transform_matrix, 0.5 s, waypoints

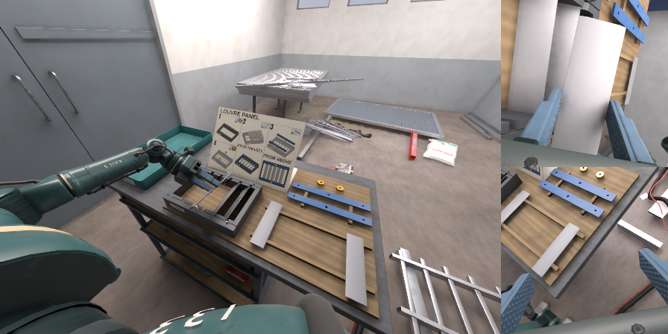R 348 -392 288, 53 48 -70, 64 -77 -5, 110. L 459 282 141, 15 -78 -61, -14 -62 77, 47. Base. Camera 112 27 539, 75 26 -61, 32 -95 0
right matrix: 0.561 0.638 0.528 0.348 0.423 -0.769 0.479 -0.392 0.712 -0.046 -0.701 0.288; gripper: 0.110
left matrix: 0.980 -0.136 0.146 0.459 0.030 -0.624 -0.781 0.282 0.197 0.770 -0.607 0.141; gripper: 0.047
base: 0.000 0.000 0.000

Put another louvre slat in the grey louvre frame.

right matrix: 0.561 0.638 0.528 0.348 0.423 -0.769 0.479 -0.391 0.711 -0.045 -0.701 0.289
left matrix: 0.962 -0.165 0.219 0.513 0.069 -0.627 -0.776 0.278 0.265 0.761 -0.591 0.088; gripper: 0.037
